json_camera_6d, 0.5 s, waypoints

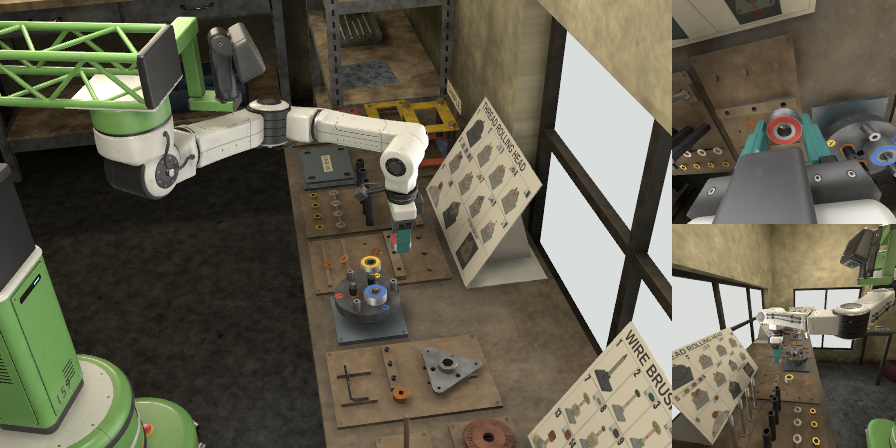R 146 34 1743, 4 76 64, 13 63 -76, 47. Base. Camera 1962, -5 -81 -58
{"arm": {"position": [0.146, 0.034, 1.743], "rotation": [0.991, -0.116, 0.069, 0.127, 0.634, -0.763], "gripper": 0.047}, "base": [0.000, 0.000, 0.000]}

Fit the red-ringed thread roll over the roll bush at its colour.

{"arm": {"position": [0.072, 0.072, 1.653], "rotation": [0.991, -0.113, 0.071, 0.129, 0.686, -0.716], "gripper": 0.038}, "base": [0.000, 0.000, 0.000]}
